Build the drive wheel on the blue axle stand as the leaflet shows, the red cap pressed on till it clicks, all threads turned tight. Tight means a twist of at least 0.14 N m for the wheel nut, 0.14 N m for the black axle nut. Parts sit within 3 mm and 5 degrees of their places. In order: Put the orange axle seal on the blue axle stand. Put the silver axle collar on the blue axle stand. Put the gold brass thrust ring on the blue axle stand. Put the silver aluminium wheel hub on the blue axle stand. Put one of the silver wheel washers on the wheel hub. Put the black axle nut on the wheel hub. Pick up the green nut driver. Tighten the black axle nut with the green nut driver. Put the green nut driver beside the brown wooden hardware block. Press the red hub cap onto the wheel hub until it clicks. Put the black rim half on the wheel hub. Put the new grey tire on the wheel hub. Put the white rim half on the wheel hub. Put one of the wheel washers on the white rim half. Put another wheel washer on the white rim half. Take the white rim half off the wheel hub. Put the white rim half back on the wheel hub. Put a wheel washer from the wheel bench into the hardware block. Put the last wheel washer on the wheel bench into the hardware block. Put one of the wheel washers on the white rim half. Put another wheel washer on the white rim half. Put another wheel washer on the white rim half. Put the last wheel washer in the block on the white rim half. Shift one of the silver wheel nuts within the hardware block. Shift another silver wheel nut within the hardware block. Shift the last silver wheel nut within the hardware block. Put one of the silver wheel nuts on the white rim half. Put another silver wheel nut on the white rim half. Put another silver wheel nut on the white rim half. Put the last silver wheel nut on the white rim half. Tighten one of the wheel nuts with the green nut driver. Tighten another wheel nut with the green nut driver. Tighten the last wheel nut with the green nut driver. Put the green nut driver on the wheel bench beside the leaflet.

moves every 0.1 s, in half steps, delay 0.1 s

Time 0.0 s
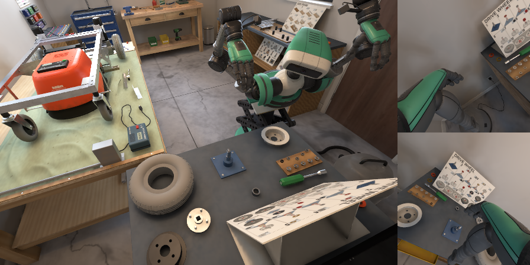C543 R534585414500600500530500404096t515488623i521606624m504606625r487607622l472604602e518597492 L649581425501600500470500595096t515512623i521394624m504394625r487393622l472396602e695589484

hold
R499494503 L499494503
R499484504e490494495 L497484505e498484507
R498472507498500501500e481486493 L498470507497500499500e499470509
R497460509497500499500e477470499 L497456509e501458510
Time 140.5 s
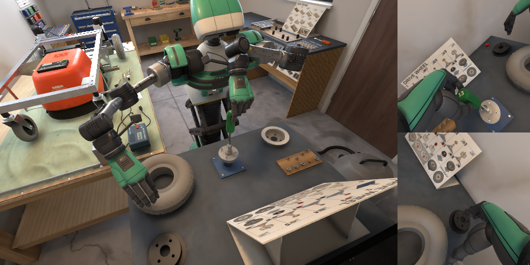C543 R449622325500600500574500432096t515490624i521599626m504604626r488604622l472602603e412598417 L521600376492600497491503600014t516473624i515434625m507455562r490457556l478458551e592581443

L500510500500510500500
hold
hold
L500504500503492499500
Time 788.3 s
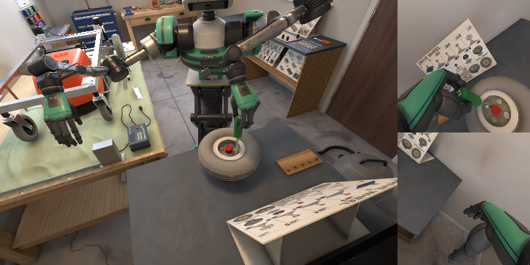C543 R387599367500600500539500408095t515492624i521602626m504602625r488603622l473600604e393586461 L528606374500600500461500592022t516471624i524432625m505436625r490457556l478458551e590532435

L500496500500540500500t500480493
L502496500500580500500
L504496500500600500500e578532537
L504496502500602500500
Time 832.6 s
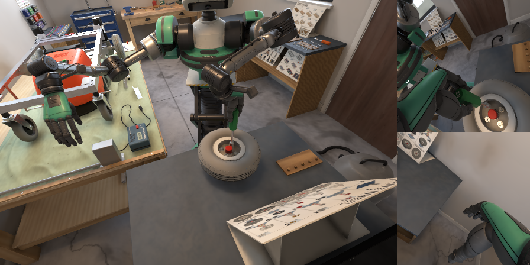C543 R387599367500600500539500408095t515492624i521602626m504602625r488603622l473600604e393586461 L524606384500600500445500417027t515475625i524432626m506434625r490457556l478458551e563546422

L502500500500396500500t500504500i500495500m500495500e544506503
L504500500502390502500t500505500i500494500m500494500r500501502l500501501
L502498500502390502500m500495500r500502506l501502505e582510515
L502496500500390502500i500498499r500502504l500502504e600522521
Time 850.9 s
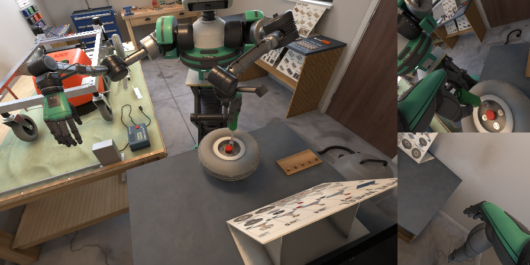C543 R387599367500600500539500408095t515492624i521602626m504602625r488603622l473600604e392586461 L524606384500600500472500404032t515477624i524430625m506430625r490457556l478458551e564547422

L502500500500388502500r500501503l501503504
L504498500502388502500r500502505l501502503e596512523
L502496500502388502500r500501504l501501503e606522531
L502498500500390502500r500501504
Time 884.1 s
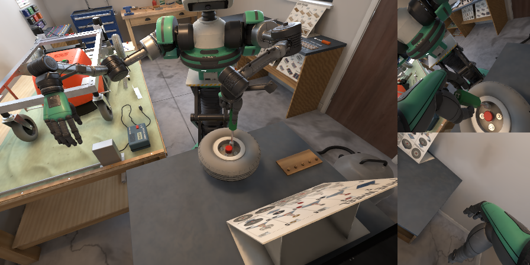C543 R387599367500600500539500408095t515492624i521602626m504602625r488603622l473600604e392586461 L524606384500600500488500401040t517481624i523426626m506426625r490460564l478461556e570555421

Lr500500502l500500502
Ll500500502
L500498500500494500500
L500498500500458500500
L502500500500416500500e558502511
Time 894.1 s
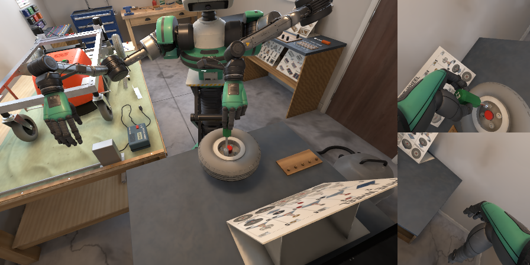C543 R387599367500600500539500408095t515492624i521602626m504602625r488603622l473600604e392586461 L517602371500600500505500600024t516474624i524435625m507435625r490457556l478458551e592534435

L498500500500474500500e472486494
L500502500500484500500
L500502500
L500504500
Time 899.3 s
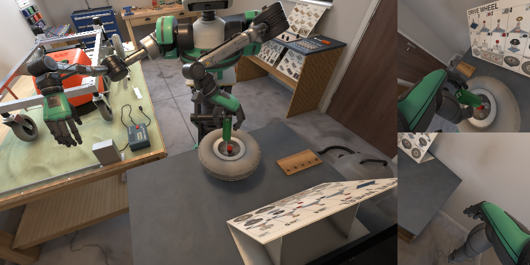C543 R387599367500600500539500408095t515492624i521602626m504602625r488603622l473600604e392586461 L517605370500600500400500508039t515480624i524427625m507426625r490460566l478461560e556541424

Lt500495500i500505500m500505500
Li500505500m500505500
Lt500496500i500506500m500505500
Lt500497500i500505500m500505500
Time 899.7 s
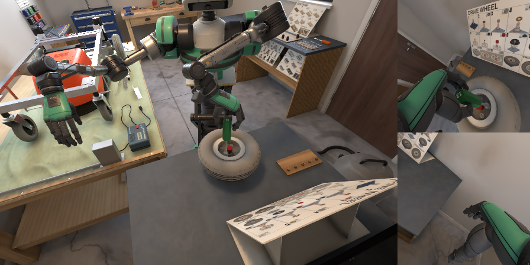C543 R387599367500600500539500408095t515492624i521602626m504602625r488603622l473600604e392586461 L517605370500600500400500509031t515476624i524431625m507431625r490460566l478461560e556541424

Lt500496500i499506500m500505500
Lt500501500i499500500m500506500
Lm500506500
Lt501495499i500504499m500501499
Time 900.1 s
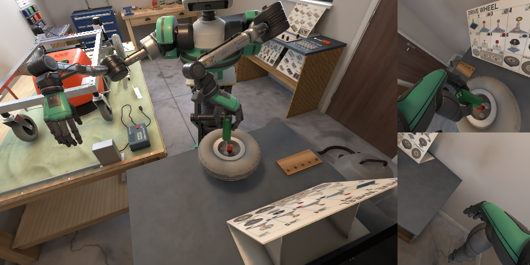C543 R387599367500600500539500408095t515492624i521602626m504602625r488603622l473600604e392586461 L517605370500600500400500509026t515476625i524434626m507436626r490460566l478461560e556541424

L500500500t501488497i500507498m499502498r500499498l501500498
Lt501488498m499501498r500500497
L500500500500506500500t501489498m500503499r500500497l501500497
L500498500500518500500t501489498i499507498m500503499r500500497
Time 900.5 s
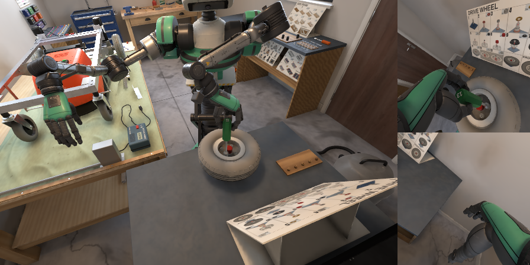C543 R387599367500600500539500408095t515492624i521602626m504602625r488603622l473600604e392586461 L517605370500600500400500509023t515475624i524435625m506438625r490460564l479461558e556541424

L500498500500550502500i498508498r500500497l501500497
L502498500500584500500r500500497e564468517
L502498500498604500500t501489498r500500497l500500498
L502498502498608500500t501487497i499509498m500504499r500500497l500500498e588474527
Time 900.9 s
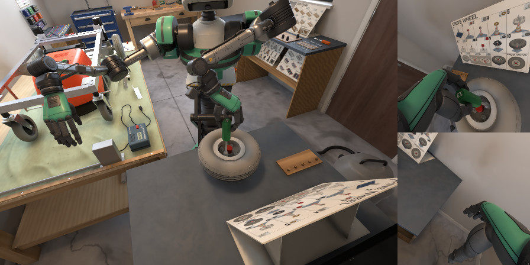C543 R387599366501600500539500408095t515492624i521602626m504602625r488603622l473600604e392586461 L517605370500600500409500541023t515474624i524435626m506438625r491460561l479461555e563538426

L500498502500606500500t501486496i499510497m500505498l500500498
L500498500500606500500r499499498l500499498
L500496498498606500500e594512531
L502496500498606500500l500499499
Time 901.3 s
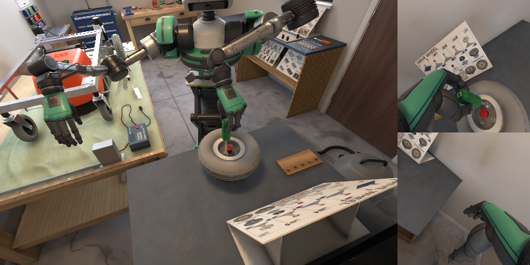C543 R387599367501600500539500408095t515492624i521602626m504602625r488603622l473600604e392586461 L517606370500600501463499593022t515474624i524435625m506438625r490460558l479460553e582535430

L502496500500606500500e580530529
L502496500500602502500t502485497r500498499l500499499
L502496498500596502500
L502498498500592502500
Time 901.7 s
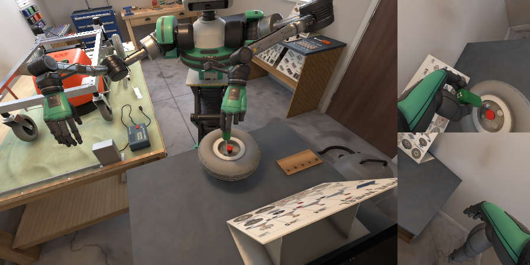C543 R387599367500600500539500408095t515492624i521602626m504602625r488603622l473600604e392586461 L517605370501600501537499593022t514474624i524435625m506438625r490459557l478459552e598541435

L502498496500590502500
L502498496500590502500e508580480
L502498498500594500500
L502500500500600500500
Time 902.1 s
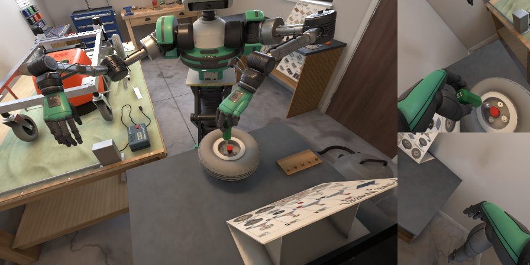C543 R387599367500600500539500408095t515492624i521602626m504602625r488603622l473600604e392586461 L517605370501600500586499551022t514474624i524435625m506438625r490458556l478459551e603554433

L500500502500606500500
L498500502500608500500
L498502500500608500500e401514451
L498502500500608500500
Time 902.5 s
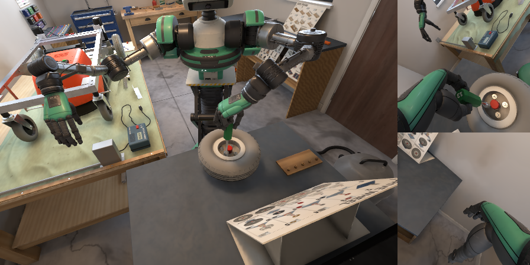C543 R387599367500600500539500408095t515492624i521602626m504602625r488603622l473600604e392586461 L517605370501600500598499480022t514474624i524435625m506438625r490458556l478459551e592563426

L498500502500602500500e380490467
L498500504500586498500
L500500502498570498500i498510497m500503499
L500502502498562498500e410492495
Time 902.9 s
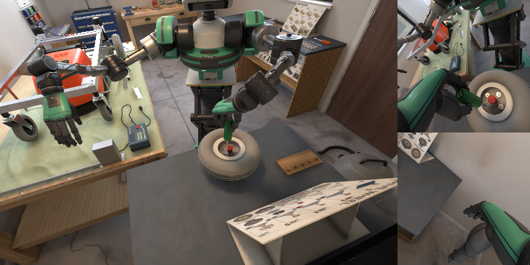C543 R387599366500600500539500408095t515492624i521602626m504602625r488603622l473600604e392586461 L517605370499600500562501421022t514474624i524435625m506438625r490458556l478459551e569563419

L502500502498546496500
L502500500
hold
L502500500500500498500
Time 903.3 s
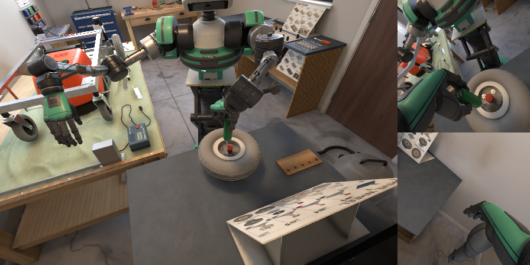C543 R387599367500600500539500408095t515492624i521602626m504602625r488603622l473600604e392586461 L517605370500600500534500406022t514474624i524435625m506438625r490458556l478459551e556562419

hold
hold
Lt501493499i499505499m500502500
Lt500501500i500499500m500499500
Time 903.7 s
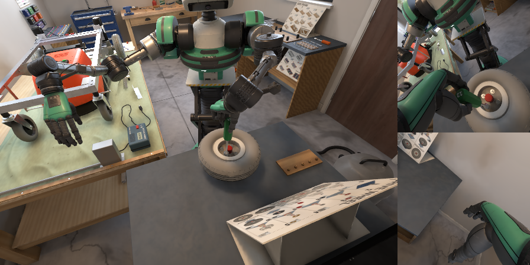C543 R387599367500600500539500408095t515492624i521602626m504602625r488603622l473600604e392586461 L517605370500600500534500406022t514474624i524435625m506438625r490458556l478459551e555562419

L502500500500498500500
L502500500500496500500t500501500i500498500m500498500
L502500500500468500500t500502500i500498500m500498500e548488501
L500500498500426500500t500503500i500497500m500496500
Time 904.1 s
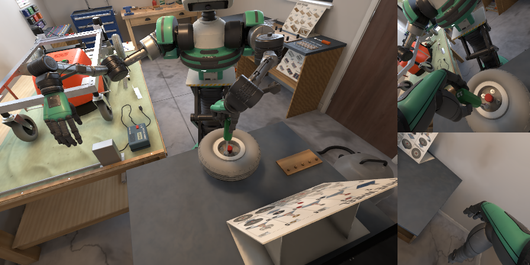C543 R387599367500600500539500408095t515492624i521602626m504602625r488603622l473600604e392586461 L517605370500600500537499407026t514476625i524433626m506436625r490458556l478459551e556562419

L504498500500394502500t501506500i500494500m500491500r500502503l500501503
L504494500500384502500t501504500r500502506e646488536
L502492502500382502500t501502500r500502506l501502504
Re500500498 L500494502500382504500r500500503l501501504e613472555
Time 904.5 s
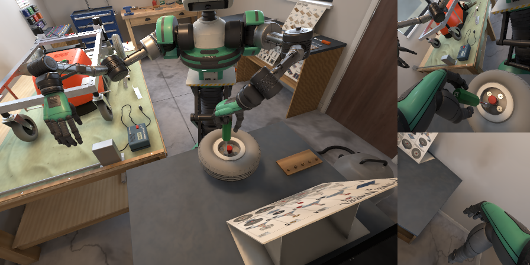C543 R388599366500600500539500408095t515492624i521602626m504602625r488603622l473600604e392586461 L517606370502600500589498455039t515481625i524427626m506427625r490460560l478460554e580559422

L498498502500386504500r500500502l501501504
L498496500500392504500r500500502l500500504e563450551
L498496500498400502500r500500502l500500502e535430546
L500496502498408502500r500500502l500500501
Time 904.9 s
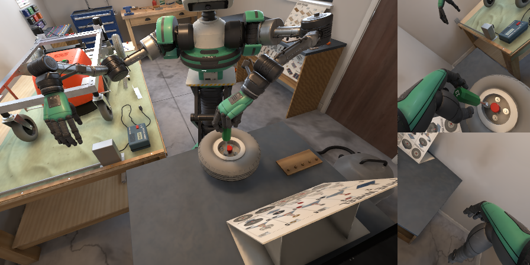C543 R387599367501600500539500408095t515492624i521602626m504602625r488603622l473600604e392586461 L517605370501600501595499532039t515481625i524427626m506427625r490460564l479461559e599552431

L500498502500414502500r500500502
L498500502500416502500e470422520
L498500500500416500500e460436510
L498500500500414500500e466472494
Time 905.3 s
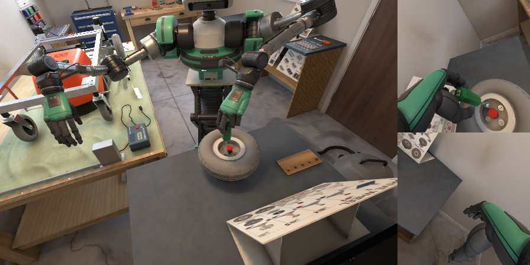C543 R387599367500600500539500408095t515492624i521602626m504602625r488603622l473600604e392586461 L517605370500600500558500581039t515481625i524427626m506427625r490460566l479461559e599537437

L498500500502402500500e458492479
L498498500500390502500
L498500500500384500500
L498500500500382500500e396482469
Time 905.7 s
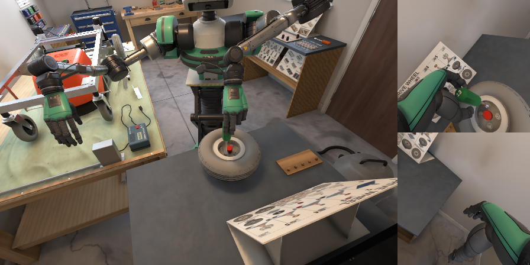C543 R388599367500600500539500408095t515492624i521602626m504602625r488603622l473600604e392586461 L517606370499600500491500600039t515481625i524427626m506427625r490460566l479461559e589532435

L498500502502382500500
L498500502502382500500e404524463
L498502502504382500500e415554457
L500504502504382500500
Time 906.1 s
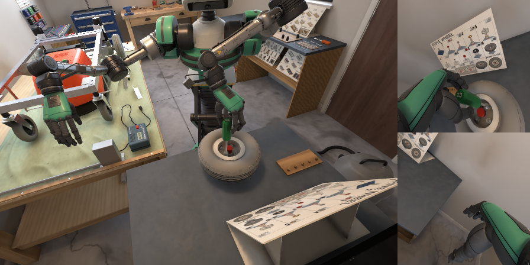C543 R387599367500600500539500408095t515492624i521602626m504602625r488603622l473600604e392586461 L517605370499600499420500560039t515481625i524427626m506427625r490460566l479461559e569531430

L500504504504382500500
L498502504502386500500
L498500504502422500500e446538489
L500500502502466500500
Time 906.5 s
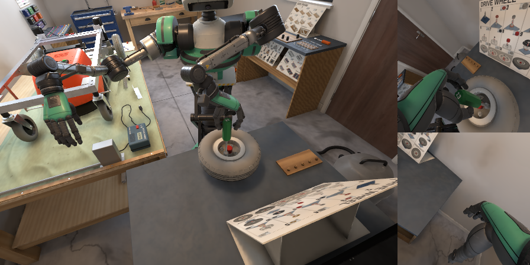C543 R387599366500600500539500408095t515492624i521602626m504602625r488603622l473600604e392586461 L517605370500600499401500483039t515481625i524427626m506427625r490460566l479461559e553543424

hold
hold
Lt500497500i500503500m500502500
Lt500494500i500506500m500505500
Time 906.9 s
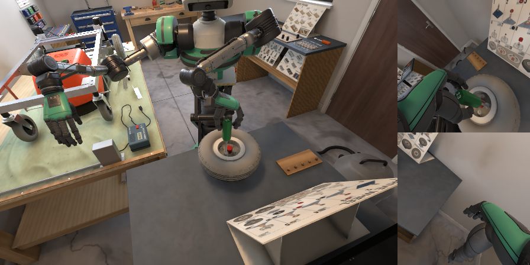C543 R387599367500600500539500408095t515492624i521602626m504602625r488603622l473600604e392586461 L517605370500600500403500477039t515481625i524427626m506427625r490460566l479461559e549545424

Li500506500m500505500
Lt500495500i500506500m500505500
Lt500495500i500506500m500505500
Lt500500499i500502500m500505500
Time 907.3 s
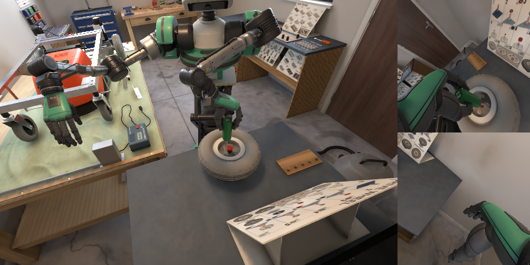C543 R387599367500600500539500408095t515492624i521602626m504602625r488603622l473600604e392586461 L517605370500600500403500477027t515475625i524433626m506433625r490460566l479461559e549545424

Lm500505500
Lt500494499i499505499m500501499
Lt501487498i499507498m500502498r500500498l500500499
Lt501483497i499508498m500503498r500500497l501500497
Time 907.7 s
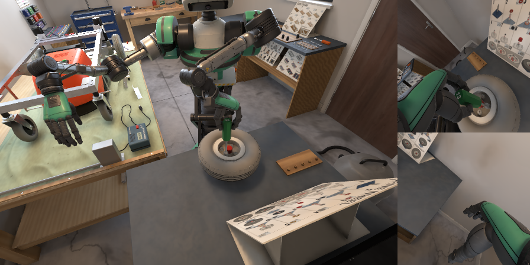C543 R387599367500600500539500408095t515492624i521602626m504602625r488603622l473600604e392586461 L517605370500600500403500477026t515476624i524435626m506435625r490460566l479461559e550545424

Lm500505499r500500497
L500498502500506500500t502486497i498509498r500500497l501499497
L500500500500514500500m500506498r500500497
L500500500498546500500r500500497l500500498
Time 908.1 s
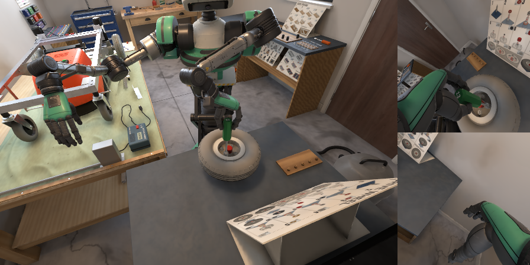C543 R387599367500600500539500408095t515492624i521602626m504602625r488603622l473600604e392586461 L517605370500600500402500479024t515474625i524435626m506435626r490460562l479460556e550545424

L500498500498584500500r500500497l500500498
L502498502498608500500t502485496i499510497l500500498e572448519
L502498500500616500500t502484496r500499497l500499498
L500498500500616500500l500499498
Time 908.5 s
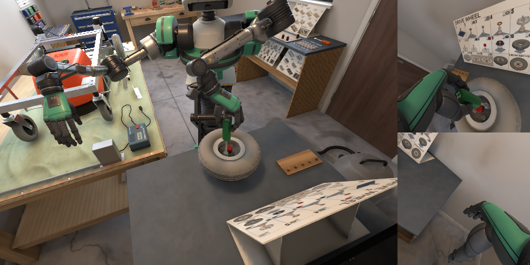C543 R387599367501600500539500408095t515492624i521602626m504602625r488603622l473600604e392586461 L517605370500600499408500539024t515474625i525435626m506436625r490460559l479460553e560538426

L500498502500614500500e596480529
L500496502498614500500r499499499l500499499
L500496500498616500500e602506533
L502496500500616500500
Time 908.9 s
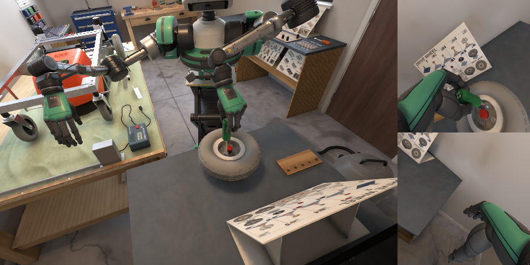C543 R387599366501600500539500408095t515492624i521602626m504602625r488603622l473600604e392586461 L517606370500600500466500594024t515474625i525435626m506436625r490459557l478459551e579534430

L502496500500614500500r500498499e590532531
L502498500500606502500
L502496498500594502500
L502496498500588502500
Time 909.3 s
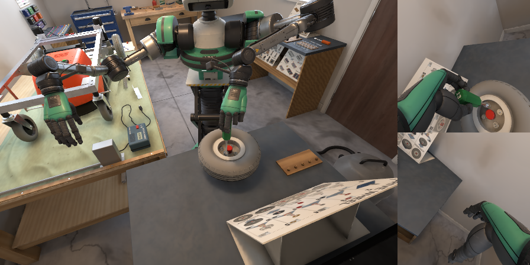C543 R387599367500600500539500408095t515492624i521602626m504602625r488603622l473600604e392586461 L517606371501600501543499590024t515474625i525435626m506436625r490457556l478458551e597540435

L502498498500588502500
L502498498500588500500
L502500498500592500500
L502500500500598500500
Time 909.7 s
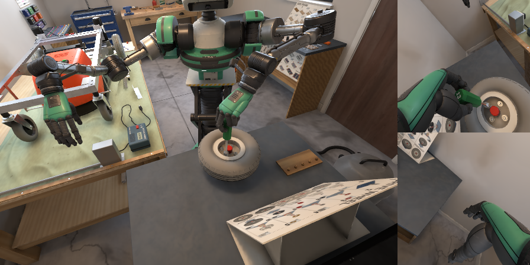C543 R387599367500600500539500408095t515492624i521602626m504602625r488603622l473600604e392586461 L517605370501600500588499547024t515474625i525435626m506436625r490457556l478458551e603551434

L500500500500606500500e447542457
L500500500500612500500
L498502502500616500500
L498502502500616500500e381512453
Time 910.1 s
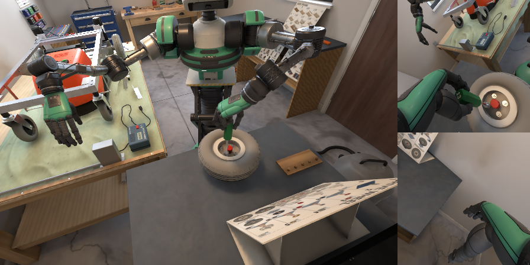C543 R387599367500600500539500408095t515492624i521602626m504602625r488603622l473600604e392586461 L517605370500600500596500473024t515474625i525435626m506436625r490457556l478458551e593560426

L498502502500612498500
L498500502500602498500
L498502504500592496500e368496490
L500500502498562496500
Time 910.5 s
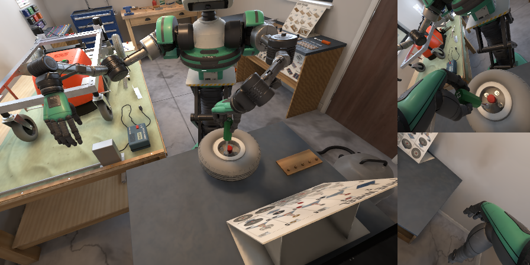C543 R387599366500600500539500408095t515492624i521602626m504602625r488603622l473600604e392586461 L517605370499600501551501414024t515474625i525435626m506436625r490457556l478458551e567562419

hold
hold
L504498500500500498500
hold
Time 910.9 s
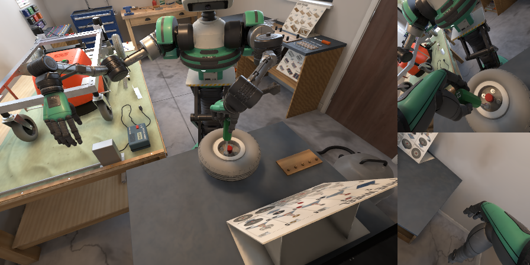C543 R387599367500600500539500408095t515492624i521602626m504602625r488603622l473600604e392586461 L517605370500600500534500406024t515474625i525435626m506436625r490457556l478458551e555562419

hold
hold
hold
Lt501490498i498506499m500503499
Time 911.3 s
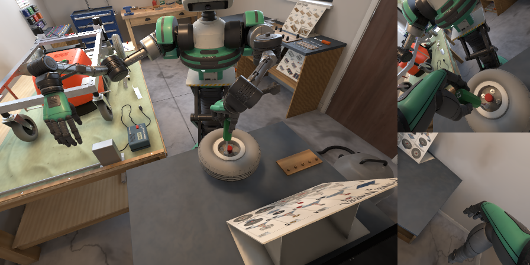C543 R387599367500600500539500408095t515492624i521602626m504602625r488603622l473600604e392586461 L517605370500600500534500406024t515474625i525435626m506436625r490457556l478458551e555562419

L502500502500498500500t500498500i500501500m500501500
Lt500501500i500499500m500499500
L500500500500490500500t500501500i500499500m500499500
L500500498500454500500t500502500i500498500m500498500e564492501
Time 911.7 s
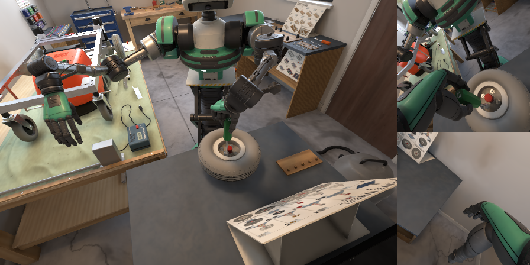C543 R387599367500600500539500408095t515492624i521602626m504602625r488603622l473600604e392586461 L517605370500600500535500406027t515476625i525434626m506435625r490457556l478458551e556561419

L502498498500416500500t500502500i500498500m500497500
L504496500500394502500t500506500i500492499m500493500r500502502l500501501e644486524
L504494502500390502500t500504500i499493499m500493500r500501504l501503503
L502496502500390502500r500503504l501502505e623478548
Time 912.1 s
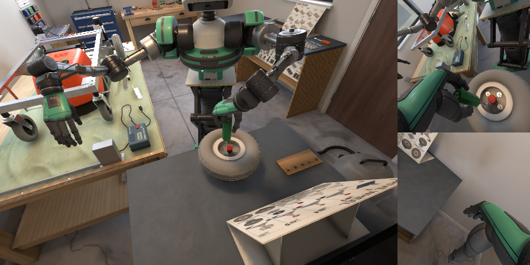C543 R387599366501600500539500408095t515492624i521602626m504602625r488603622l473600604e392586461 L517606370501600500581499441036t515480625i525428626m506429625r490458557l478459552e575560421

L500496502500390502500i499499500r500501506l500501503
L498496500500388504500r500500504l500500502
L498498500498390504500t500499500r500500504l500500502e563452551
L500498502498398502500e535430546
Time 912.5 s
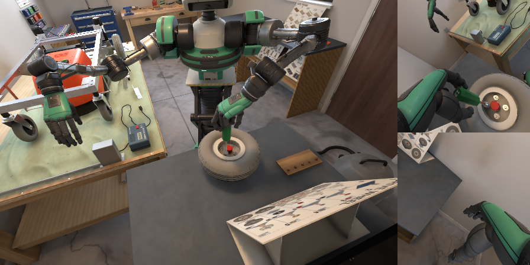C543 R387599367501600500539500408095t515492624i521602626m504602625r488603622l473600604e393586461 L517606370501600501599499516040t515481625i524426626m506426625r490459563l478461556e597555429

L500496502500408502500r500500502l501500502
L498496502500414502500e484420526
L498500502500414502500r500500501l500500502
L498500500500414500500e462442508
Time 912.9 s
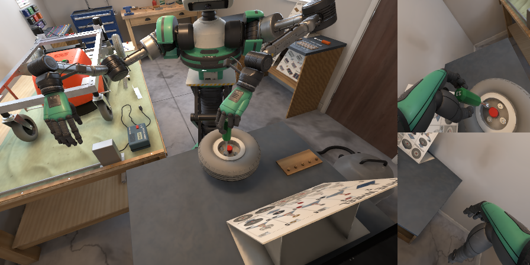C543 R387599367500600500539500408095t515492624i521602626m504602625r488603622l473600604e392586461 L517605370500600501568499573039t515480625i524426626m506426625r490460566l479461558e600540437

L500500500500408500500l500500501e464480488
L500500500500400500500
L500498498500394500500
L498498500500392500500
